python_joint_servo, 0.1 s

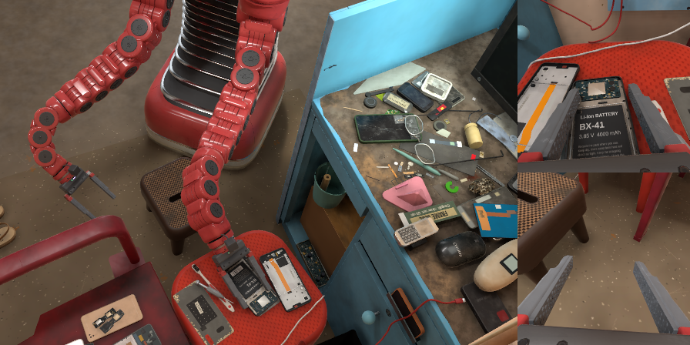R joints -2 19 15 5 -114 33 -105, 656 -125 4, 12 79 -60, 98 -20 -6, 80. L joints 8 25 -3 7 -55 -23 -120, 830 436 252, 45 76 -46, 86 -51 0, 64. Torso joints 100. Camera 1273 486 1534, -52 -11 -85, -35 93 9
right.servo_j([-0.036, 0.331, 0.264, 0.082, -1.985, 0.569, -1.827])
right.gripper.move(0.080)
left.servo_j([0.148, 0.439, -0.061, 0.128, -0.954, -0.404, -2.094])
left.gripper.move(0.064)
torso.move(0.100)

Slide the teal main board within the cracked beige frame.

right.servo_j([-0.035, 0.332, 0.263, 0.081, -1.986, 0.569, -1.827])
left.servo_j([0.149, 0.436, -0.061, 0.131, -0.952, -0.405, -2.097])
